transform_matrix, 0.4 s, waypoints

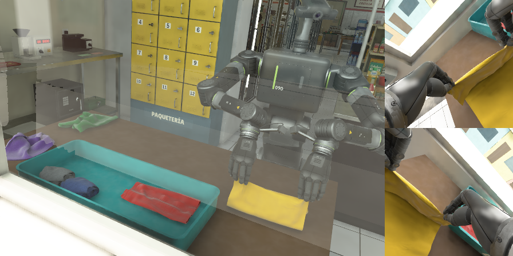R 606 6 931, 1 1 -100, 99 16 1, 0, tips 14 38 125, 21 50 126, 7 49 127, -12 47 122, -28 49 109. L 597 192 940, 1 0 -100, -100 8 -1, 0, tips 13 -48 122, 22 -49 125, 2 -49 126, -13 -47 122, -28 -48 110. Base. Camera 1489 221 1463, -83 -40 -38, -46 88 9
right matrix: -0.165 0.986 0.012 0.606 0.986 0.165 0.006 0.006 0.004 0.013 -1.000 0.931; gripper: 0.000; thumb: 0.014 0.038 0.125; index: 0.021 0.050 0.126; middle: 0.007 0.049 0.127; ring: -0.012 0.047 0.122; little: -0.028 0.049 0.109
left matrix: -0.085 -0.996 0.014 0.597 -0.996 0.085 0.001 0.192 -0.002 -0.014 -1.000 0.940; gripper: 0.000; thumb: 0.013 -0.048 0.122; index: 0.022 -0.049 0.125; middle: 0.002 -0.049 0.126; ring: -0.013 -0.047 0.122; little: -0.028 -0.048 0.110
base: 0.000 0.000 0.000

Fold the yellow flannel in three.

right matrix: -0.223 0.973 0.065 0.589 0.975 0.222 0.020 -0.001 0.005 0.068 -0.998 0.911; thumb: 0.020 0.077 0.105; index: 0.019 0.029 0.115; middle: 0.005 0.037 0.120; little: -0.028 0.050 0.109
left matrix: -0.030 -0.997 0.069 0.563 -1.000 0.030 -0.001 0.183 -0.001 -0.069 -0.998 0.937; thumb: 0.020 -0.077 0.104; index: 0.018 -0.030 0.115; middle: 0.005 -0.037 0.119; ring: -0.013 -0.048 0.122
